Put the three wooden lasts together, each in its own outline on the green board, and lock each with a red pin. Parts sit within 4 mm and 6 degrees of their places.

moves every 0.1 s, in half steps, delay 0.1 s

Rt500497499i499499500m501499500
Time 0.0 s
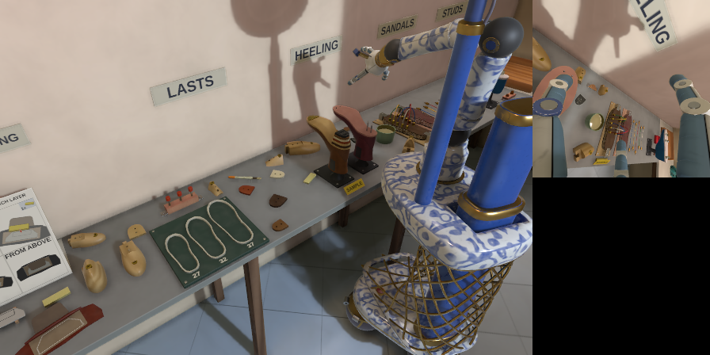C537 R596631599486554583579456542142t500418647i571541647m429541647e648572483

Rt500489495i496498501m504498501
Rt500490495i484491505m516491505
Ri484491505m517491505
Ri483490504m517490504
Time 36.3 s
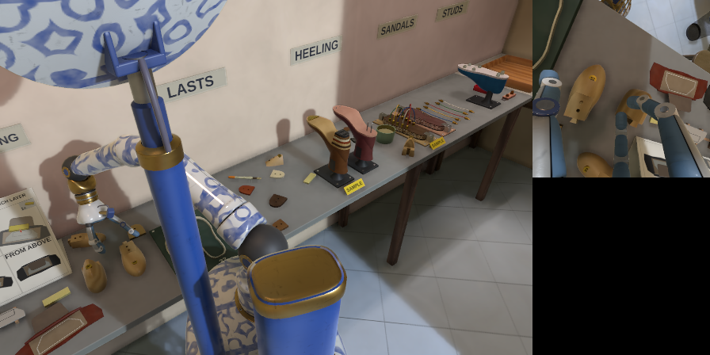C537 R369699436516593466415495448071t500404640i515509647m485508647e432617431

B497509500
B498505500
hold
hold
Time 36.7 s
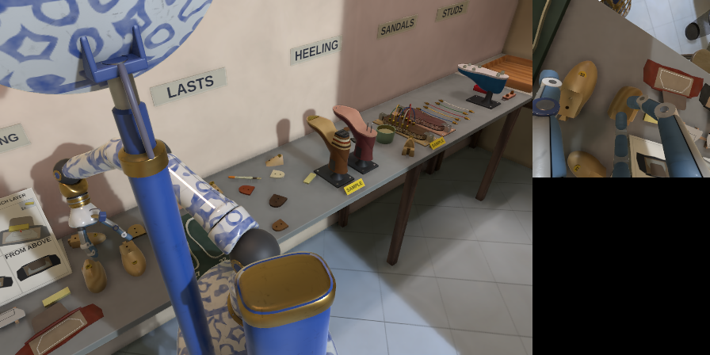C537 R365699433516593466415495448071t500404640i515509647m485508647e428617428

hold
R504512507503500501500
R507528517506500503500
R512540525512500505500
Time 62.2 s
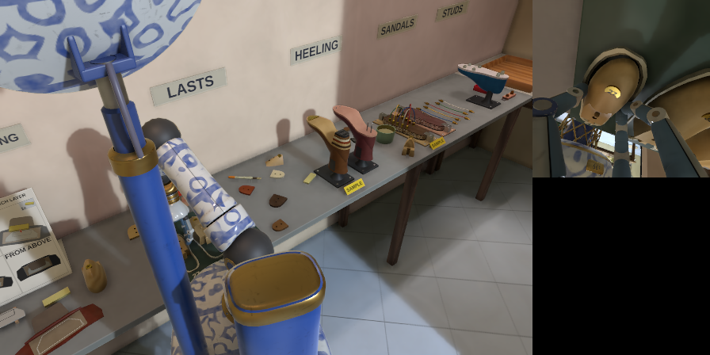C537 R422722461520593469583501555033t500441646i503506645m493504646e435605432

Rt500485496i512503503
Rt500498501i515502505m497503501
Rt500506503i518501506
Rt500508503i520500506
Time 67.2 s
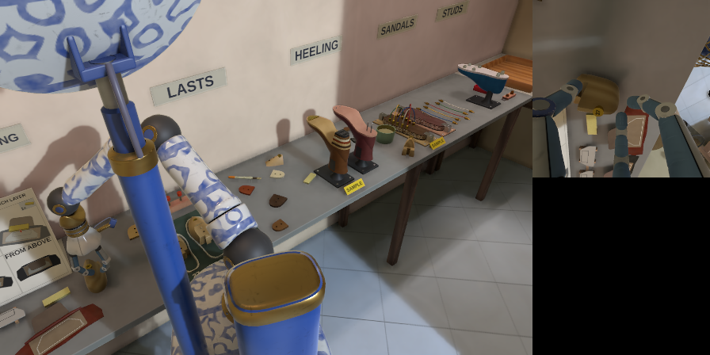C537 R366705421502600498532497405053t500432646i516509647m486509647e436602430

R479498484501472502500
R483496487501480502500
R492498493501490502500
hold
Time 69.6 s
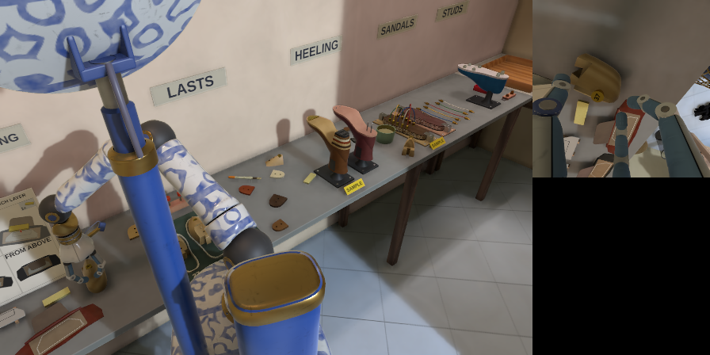C537 R363708417501600499551499414064t500415646i516509647m486509647e433605429

R500536500
R502530499t500499500
R502522499t500497499
R502516499t500495498
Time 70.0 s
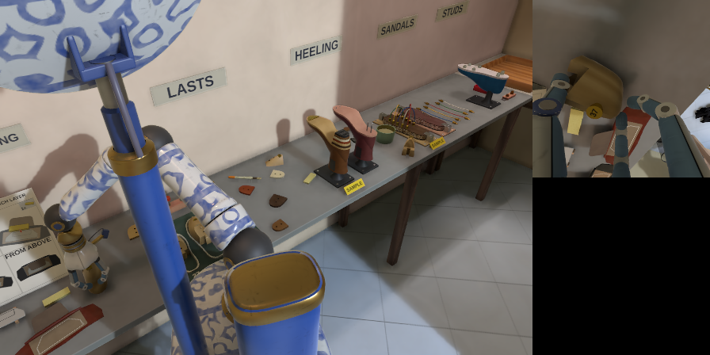C537 R363715417501600499552499414065t500413645i516509647m486509647e430609430

Rt500495497
R500502500t500497498
Rt500501499
Rt500505502
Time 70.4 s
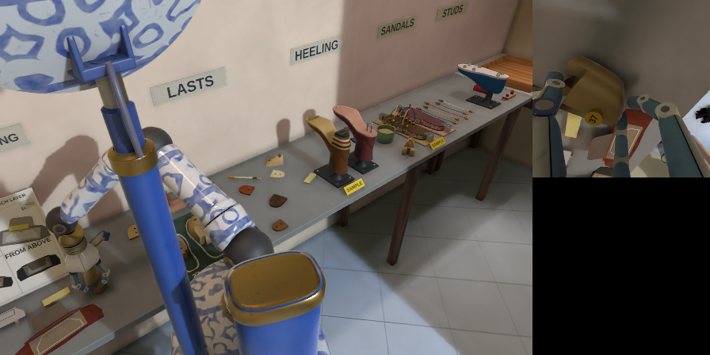C537 R363717417501600499552499414068t500408642i516509647m486509647e430610430

Rt500506503
R502500496t500505503
R505500493501500502500
R504500491t500501501
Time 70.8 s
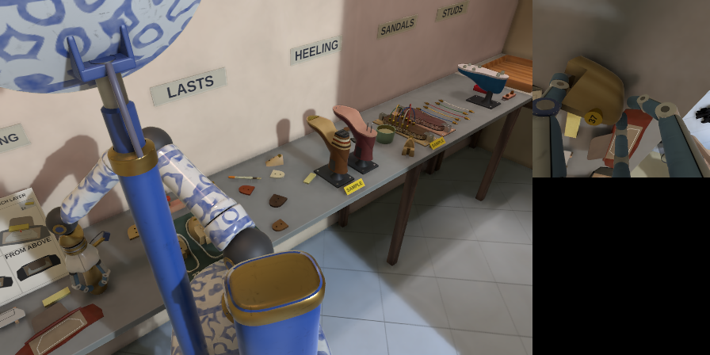C537 R363717417501600499552499414065t500414645i516509647m486509647e430610430

R503500494t500499500
Rt500497499
R502500499t500496498
Rt500496498
Rt500498499
Rt500511503i498499500m502498500
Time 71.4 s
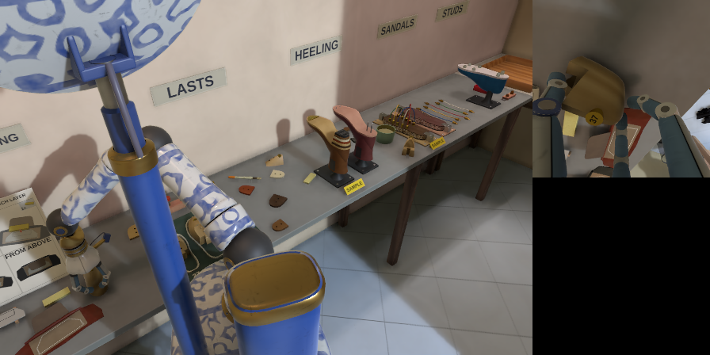C537 R364717416500600499552499414068t500409643i516509647m486509647e430609429

Rt500514503i496497500m504497500
Rt500511503
Rt500500501i496497500m504497500
Ri495498500m504497500
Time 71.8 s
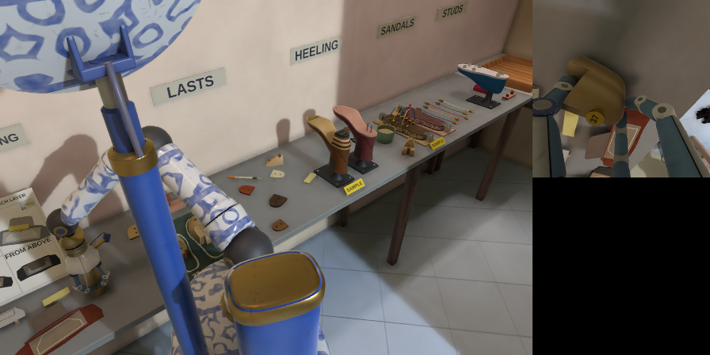C537 R364717416500600499552499414054t500421646i512507647m489506647e430609430

Rt500498500i495498500m505498500
Rt500506501i498499499m502499499
Rt500525502i488492492m512493492
Rt500535502i478486482m522486482
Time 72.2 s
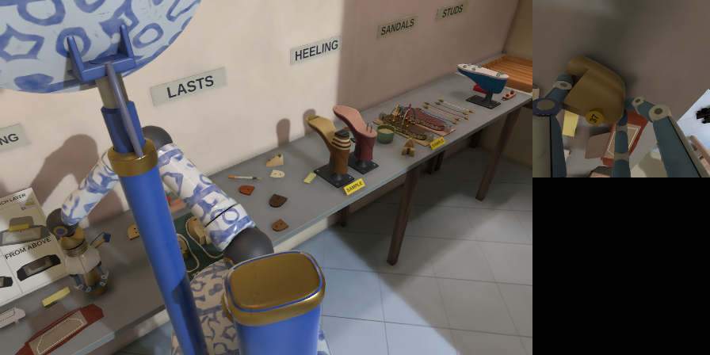C537 R364717416500600499552499414052t500420647i510506647m491505647e430609430

Rt500537500i471482474m529482474
Rt500530500i471480474m528481474
R500498500i472479474
R500484500t500526501
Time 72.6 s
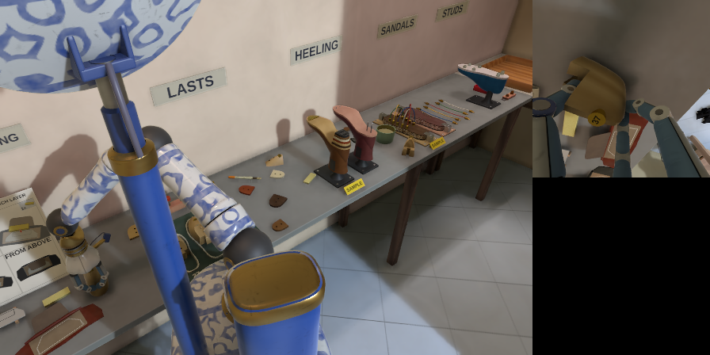C537 R364717416500600499552499414042t500432646i507508646m494507646e430609430

R500466500i472480474
R500446500
R500434500
R500434500
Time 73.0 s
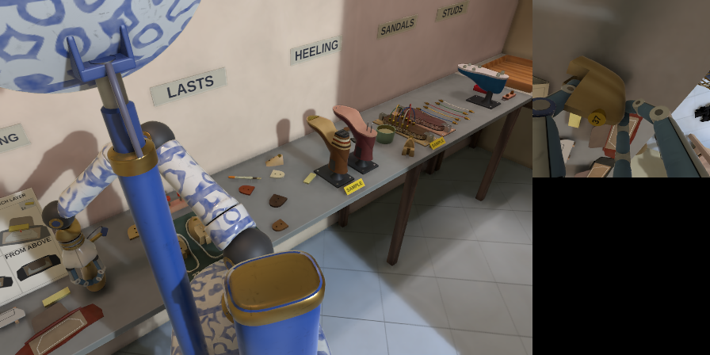C537 R364709416500600499552499414042t500432646i507508646m495507645e432606429

R500442500
R500454500
R500468500
R500484500
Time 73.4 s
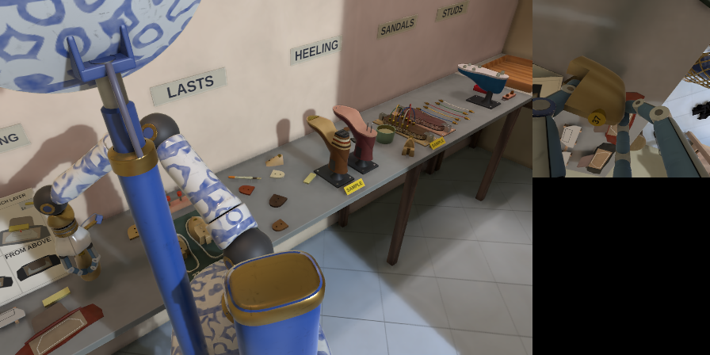C537 R364698416500600499552499414042t500432646i507508646m495507645e436600427

R500494500i472481475m527481475
hold
hold
B501498500
B502493500
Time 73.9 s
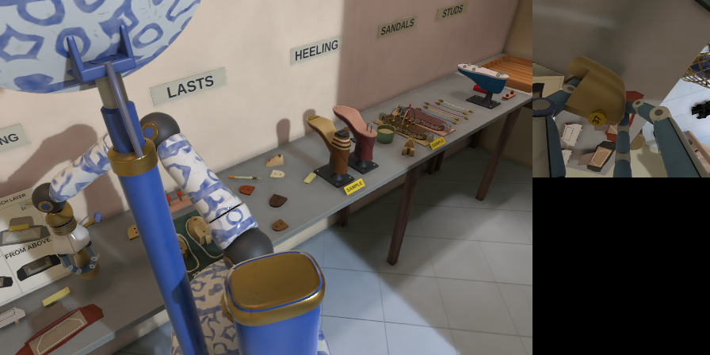C537 R364697416500600499552499414042t500432646i506508646m495507645e436599427

Ri472482475m528482475 B505485500
B508477500
B510470501
B512463501
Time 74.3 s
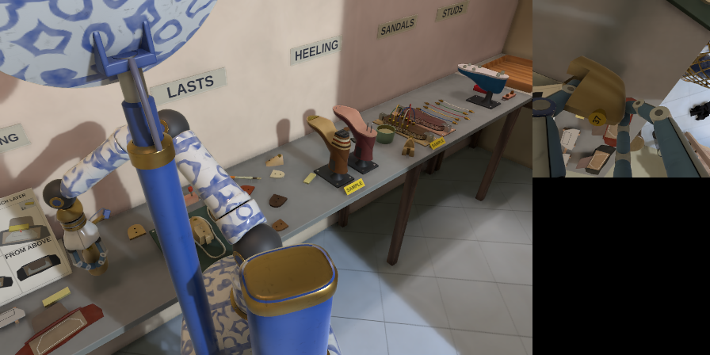C537 R371697420501600499552499414042t500433646i506508646m495507645e442599431

B514457500
B517451500
B519446501
B520442501
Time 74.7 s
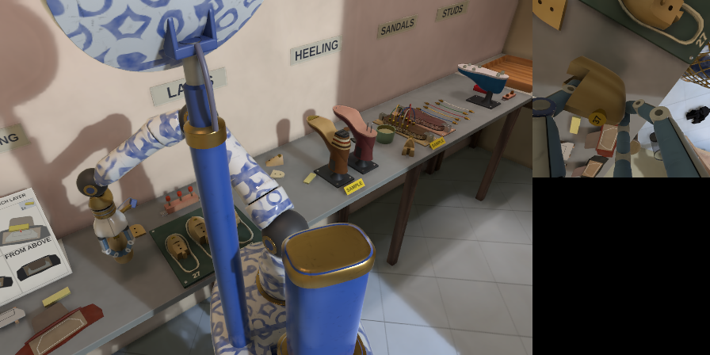C537 R388697432500600499552499415042t500433646i506508646m495507645e458599442

B520438501
B521435501
Rt500525501i472482476m528483475 B522434501
B523434500
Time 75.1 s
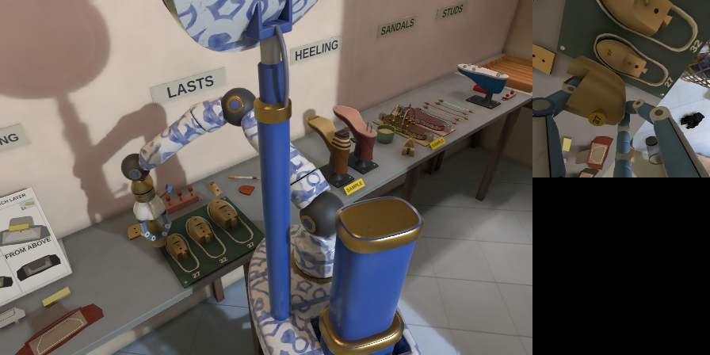C537 R412697447500600499552499415042t500433646i506508646m495507645e481599457

B522434500
B522435501
B521437501
B520440501
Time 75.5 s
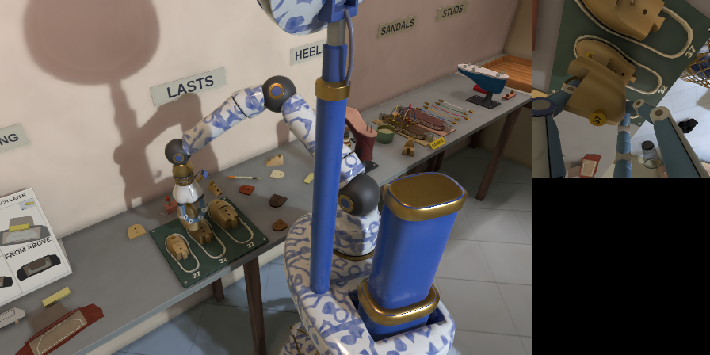C537 R437697465500600499552499415042t500433646i506509646m495508645e506599475

B519444501
B517449501
Ri472483476m528483476 B515455500
B513461500
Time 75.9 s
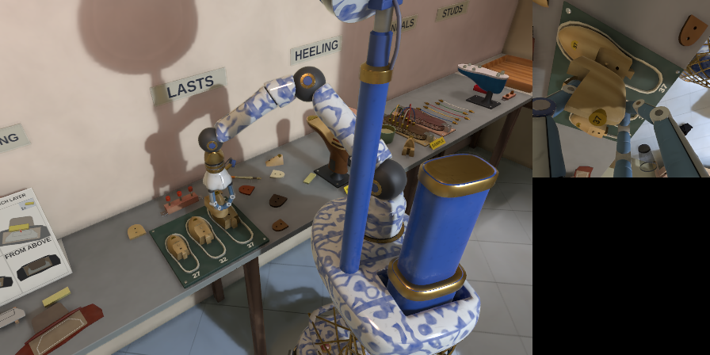C537 R457697479500600499553499415042t500433646i506509646m495508645e527599489

B511467500
B509474500
Rt500524501i472483476m527484476 B506482500
B503490500
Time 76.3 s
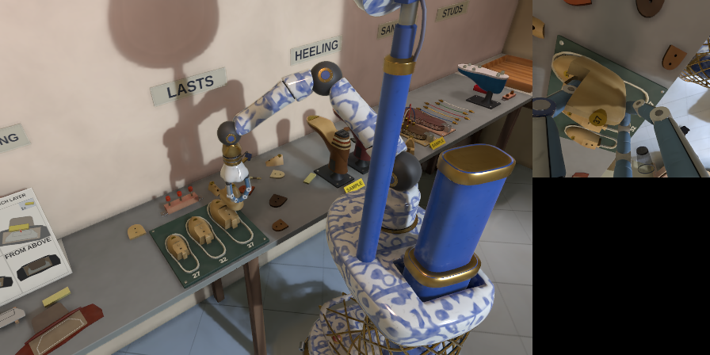C537 R469697487500600499553499415042t500433646i506509646m495508645e540599498

hold
hold
hold
hold
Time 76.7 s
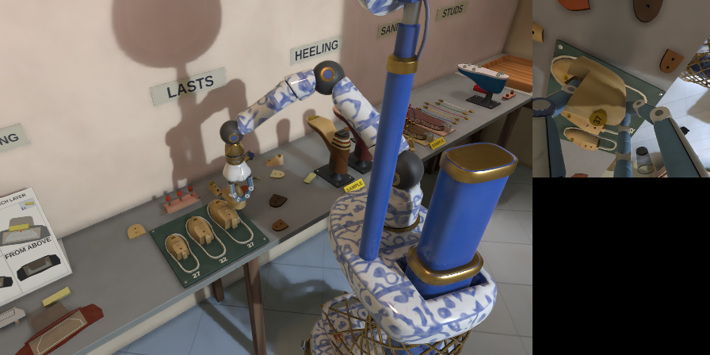C537 R470697487500600499553499415042t500433646i506509646m495508645e543599500

R503498485
R503498468500498500500i472484477m528485477
R504498456
R506498446499498498500
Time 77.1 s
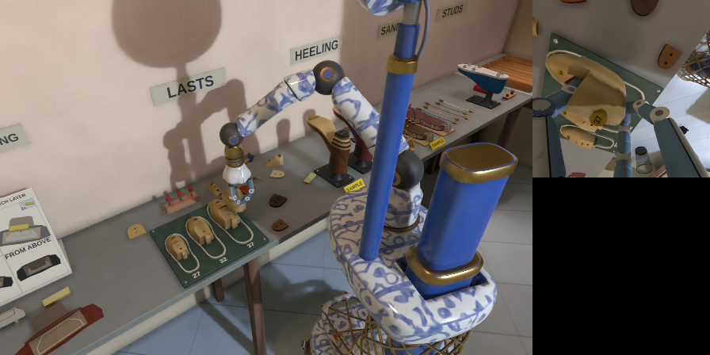C537 R470697483501600499553499415042t500434646i506509646m495509645e542599498

R508500438499496498500
R507500436499496498500
R506498443499496498500
R504498451
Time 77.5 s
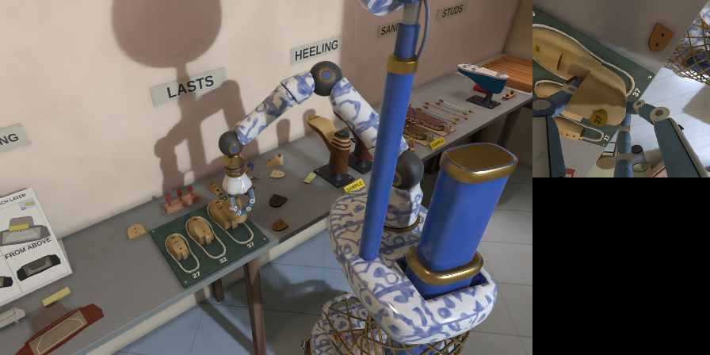C537 R472697470502600498555497417042t500434646i506510646m495509646e540597494

R504500463500498500500
R503500473
R503498485t500522501i472484478m527485478
hold
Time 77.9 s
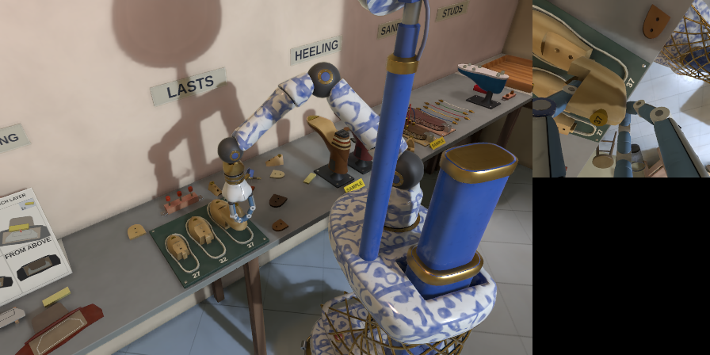C537 R472698462503600498556497417042t500434646i506510646m495509646e538597490

Ri472484477m528485477
Ri471484475m528484476
R501498502500500500500
R502500503i471484476m527485477
R504502507
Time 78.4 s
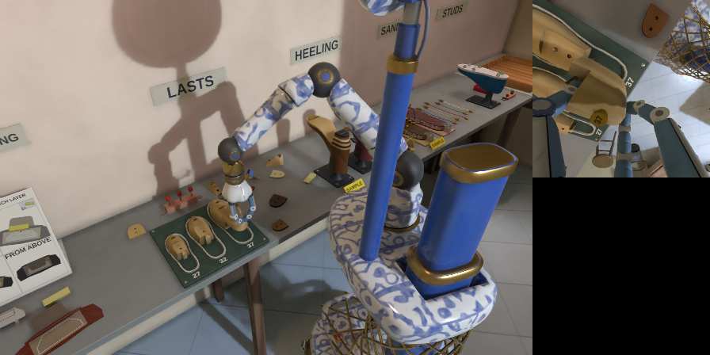C537 R473698462503600498556496417042t500434647i506510646m495509646e538597490

R504504507
R504506507498500501500
R504506507
R504506507
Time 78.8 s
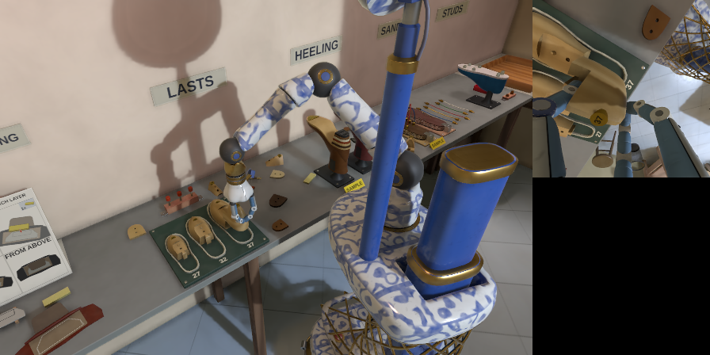C537 R473699464503600497556496417042t500434647i506510646m495509646e538597491

R504506502501498502500
R504508502
R502508503
R501508502t500521501i472484477m527486478
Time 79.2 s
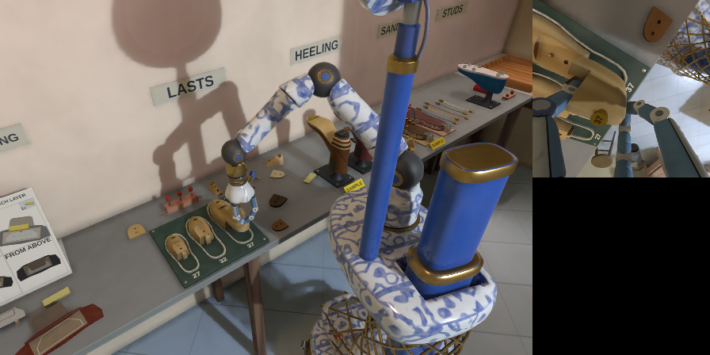C537 R474701464502600497557496418042t500434647i506510646m495509646e538598492

R500508500
R502508499
R500506500
R500506500500500500500
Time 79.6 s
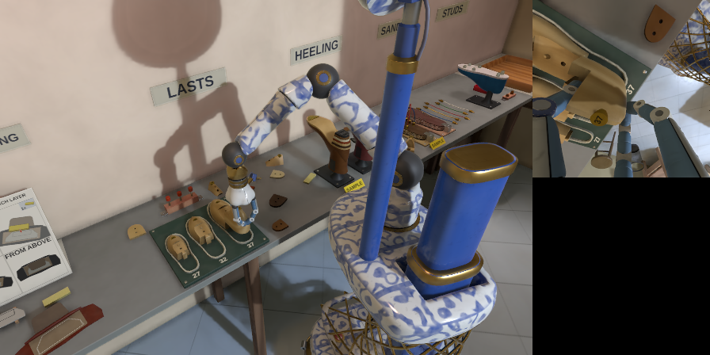C537 R474704465502600497557496418042t500434647i506510646m495509646e537599493

R500508500497500499500
R500508500496500498500t500520501i472485477m528485477
R501510502495500496500m527486478
R499512503495500496500
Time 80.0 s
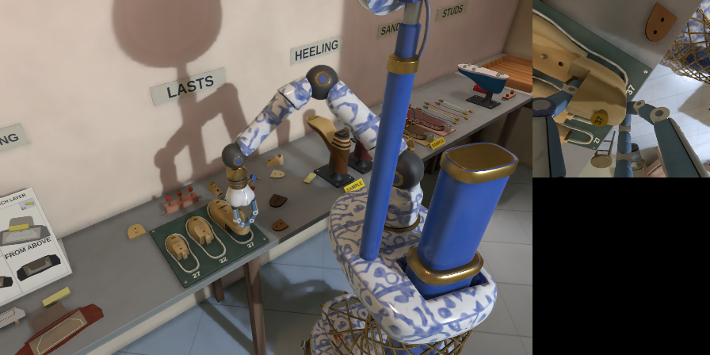C537 R474705465503600495557495418042t500434646i506510646m496509646e537600493

R499514503493500495500
R500516504i473485478m526486479
R500518504
R501520502
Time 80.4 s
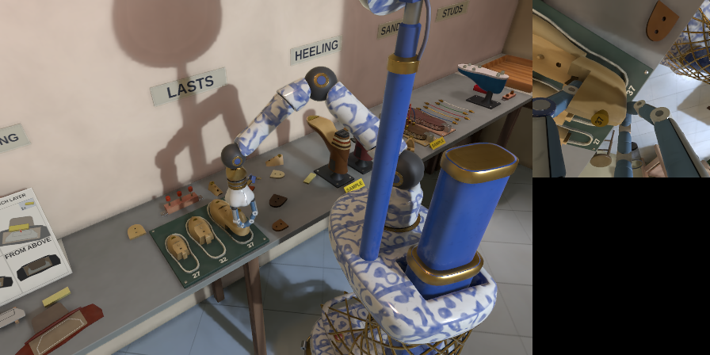C537 R474706465503600494557493418043t500435646i506511646m495510646e536601494

R501520502
R503522501t500519501i472485477m528486478
R503522501
R503522501t500524501i475478476m525479476
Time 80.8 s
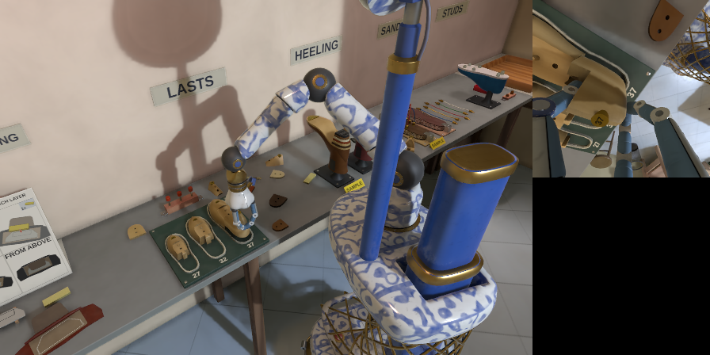C537 R474708465503600494557494418043t500435646i506511646m495510646e535602494

R503522501t500525501
R503522501i476479478m524479477
R501524502m524481478
R501524502
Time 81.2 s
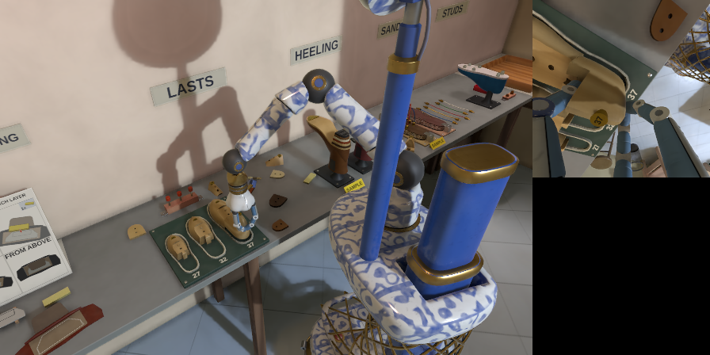C537 R474711465502600495557494418042t500434646i506509646m495508645e535603494

R501524502i475481478
R503524501
R503524501
R503522501
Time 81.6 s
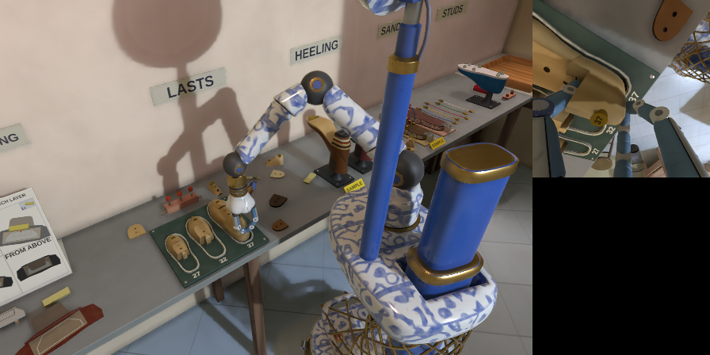C537 R473713465502600495557494418042t500433646i506509646m495508646e534604494

R503518501
Rt500528501i475480476m525480476
hold
hold
Rt500496501i506504499m494503499
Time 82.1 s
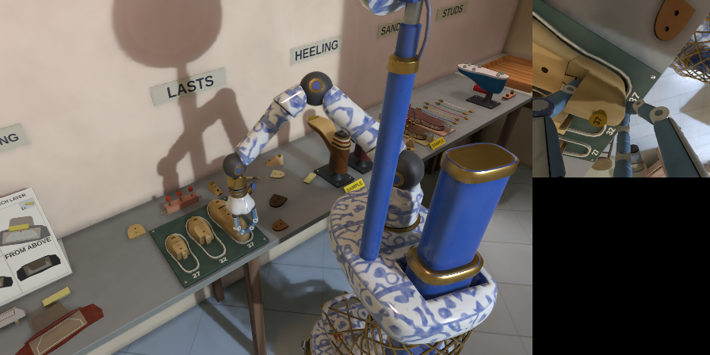C537 R473714465502600495557494418041t500433646i506508645m495508645e533605494

Rt500498502m494504500
Rt500500502i506504499m494504499
R503518501t500500502i508505500m494504499
R503520501491500492500t500498501i503502501m495503500
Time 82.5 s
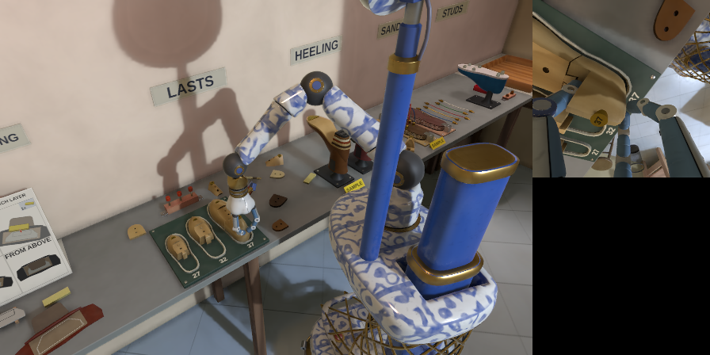C537 R473714465502600495557495418049t500434647i511512644m490511644e533605494

Rt500497501i501500501m497501501
Rt500495500i498499501m499500501
Rt500494500m501499501
Rt500492499
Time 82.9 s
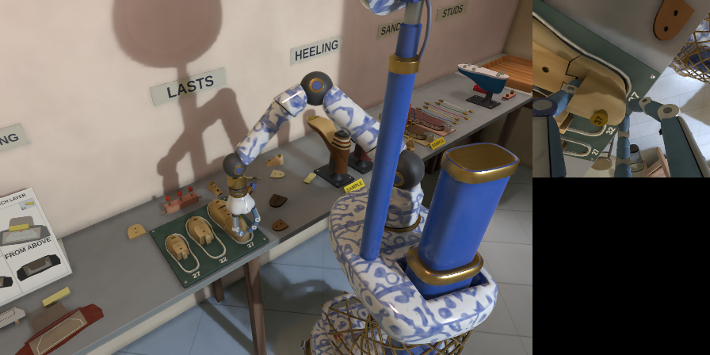C537 R473713465502600495557494418053t500433647i513513645m486513645e533605494

Rt500491499
Rt500490498
hold
R502518503t500490498
R502502503t500491499
R500484504t500493499
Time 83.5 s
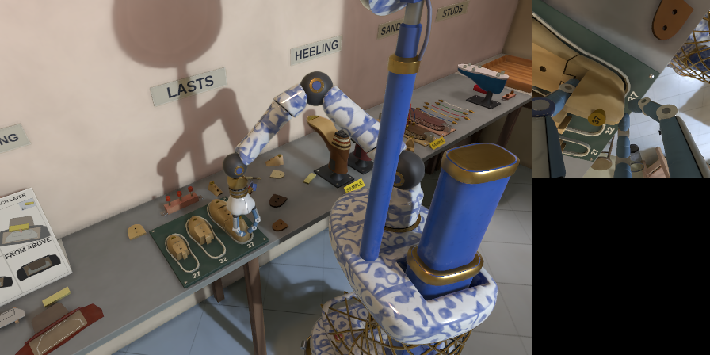C537 R474713465503600494557494418054t500430646i512513645m487512645e533605494

R499464503
R501450502496500498500t500495500i500499501
R500450500t500498501i501498501m499498501
R498456501i502497501m498498501
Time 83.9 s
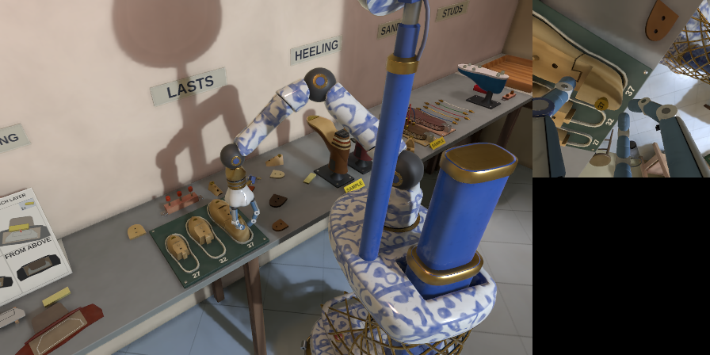C537 R474705465505600492557491418059t500422646i512512646m487512645e536603495

R500468500t500497500m498497501
R502476499t500496500i501498501
Ri501499500
R500496500t500498500
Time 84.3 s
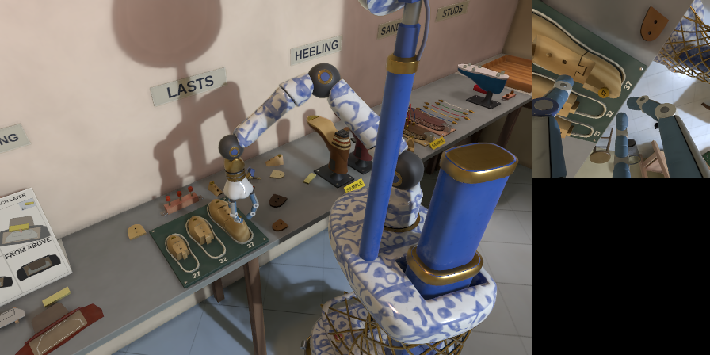C537 R474698465505599491557490418061t500418646i514510647m485509646e539599495

hold
hold
hold
B502495500
B506485500
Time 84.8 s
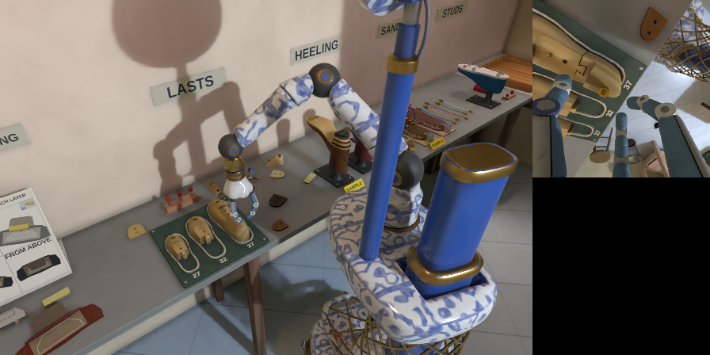C537 R474698465505599491557490418062t500417646i515509646m485509646e539599495

B510474501
B514464501
B517456501
B520450500
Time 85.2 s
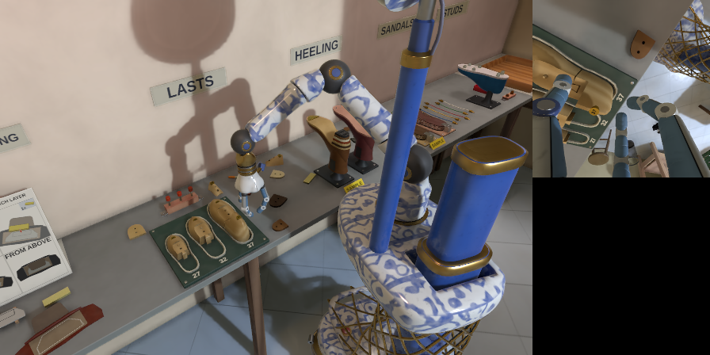C537 R484698473506599491557490418062t500417646i515509646m485509646e547599501

B522445500
B523441501
B524439502
B524439501
